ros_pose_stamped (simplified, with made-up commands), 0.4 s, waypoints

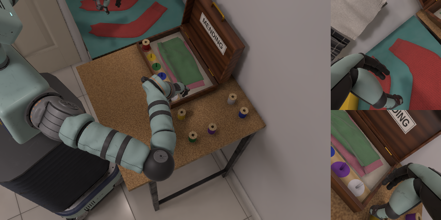R 460 -325 87, 0 1 -100, 97 -22 0, 44, tips 12 11 104, 18 67 105, 3 68 105. L 569 163 122, 1 0 -100, -100 0 -1, 44, tips 13 -11 104, 17 -68 105, 3 -68 105. Base. Camera 8 -716 1189, 31 31 -90, 70 -71 0
right_pose: {position: {x: 0.4600, y: -0.3250, z: 0.0866}, orientation: {x: -0.782, y: -0.623, z: -0.002, w: 0.003}}
right_gripper: {position: 0.0437}
right_thumb: {thumb_x: 0.0123, thumb_y: 0.0110, thumb_z: 0.1042}
right_index: {index_x: 0.0181, index_y: 0.0669, index_z: 0.1049}
right_middle: {middle_x: 0.0030, middle_y: 0.0677, middle_z: 0.1051}
left_pose: {position: {x: 0.5692, y: 0.1632, z: 0.1221}, orientation: {x: -0.707, y: 0.707, z: -0.003, w: 0.001}}
left_gripper: {position: 0.0444}
left_thumb: {thumb_x: 0.0130, thumb_y: -0.0107, thumb_z: 0.1045}
left_index: {index_x: 0.0175, index_y: -0.0676, index_z: 0.1052}
left_middle: {middle_x: 0.0033, middle_y: -0.0678, middle_z: 0.1054}
base: {forward: 0.0000, left: 0.0000, turn_left: 0.000}

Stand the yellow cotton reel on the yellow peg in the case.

right_pose: {position: {x: 0.4414, y: -0.3743, z: 0.0845}, orientation: {x: -0.797, y: -0.604, z: 0.002, w: 0.002}}
right_gripper: {position: 0.0435}
right_thumb: {thumb_x: 0.0125, thumb_y: 0.0114, thumb_z: 0.1042}
right_index: {index_x: 0.0180, index_y: 0.0657, index_z: 0.1049}
right_middle: {middle_x: 0.0030, middle_y: 0.0669, middle_z: 0.1051}
left_pose: {position: {x: 0.5698, y: 0.1641, z: 0.1212}, orientation: {x: -0.707, y: 0.707, z: -0.003, w: 0.001}}
left_thumb: {thumb_x: 0.0131, thumb_y: -0.0105, thumb_z: 0.1045}
left_index: {index_x: 0.0174, index_y: -0.0678, index_z: 0.1052}
left_middle: {middle_x: 0.0034, middle_y: -0.0679, middle_z: 0.1053}
base: {forward: 0.0002, left: 0.0002, turn_left: -0.001}
